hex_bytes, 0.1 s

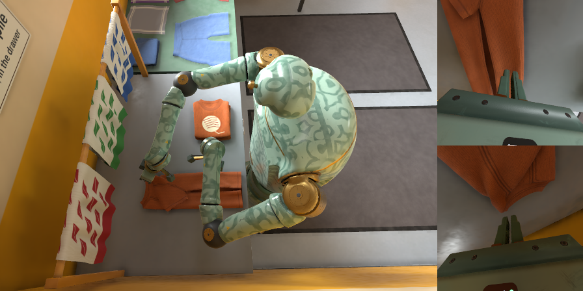R -316 1024 323, -43 90 -4, -26 -17 -95, 6. L -36 1036 333, -3 99 -14, 25 14 96, 6. Base. Camera 1896, -1 91 41, 100 1 0

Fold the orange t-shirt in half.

7F57E97EB7FA812846ED583F7CC7FC7FF80181DEDC800800800
